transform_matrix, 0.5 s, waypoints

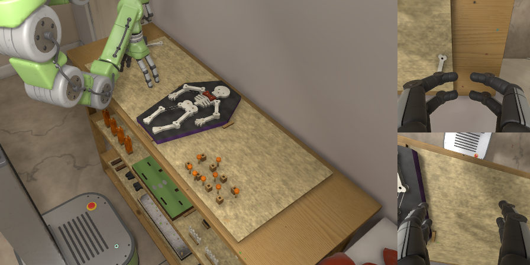R 452 68 89, 0 0 -100, -26 96 0, 126, tips 18 -74 147, 18 74 147, -18 74 147, -18 -73 147. L 650 384 101, 0 0 -100, 1 100 0, 19, tips 19 18 131, 18 -17 131, -18 -17 131, -18 18 131. Base. Camera -20 -911 893, 42 55 -72, 80 -60 2
right matrix: -0.965 -0.263 -0.003 0.452 -0.263 0.965 0.001 0.068 0.002 0.002 -1.000 0.089; gripper: 0.126; thumb: 0.018 -0.074 0.147; index: 0.018 0.074 0.147; middle: -0.018 0.074 0.147; ring: -0.018 -0.073 0.147
left matrix: -1.000 0.012 0.003 0.650 0.012 1.000 -0.001 0.384 -0.003 -0.001 -1.000 0.101; gripper: 0.019; thumb: 0.019 0.018 0.131; index: 0.018 -0.017 0.131; middle: -0.018 -0.017 0.131; ring: -0.018 0.018 0.131
base: 0.000 0.000 0.000

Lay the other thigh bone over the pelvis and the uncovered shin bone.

right gripper: 0.098; thumb: 0.018 -0.057 0.146; index: 0.018 0.055 0.146; middle: -0.018 0.055 0.146; ring: -0.018 -0.055 0.146
left matrix: -0.981 0.192 0.004 0.653 0.192 0.981 0.004 0.339 -0.003 0.004 -1.000 0.068; thumb: 0.019 0.017 0.131; index: 0.018 -0.018 0.131; middle: -0.018 -0.018 0.131
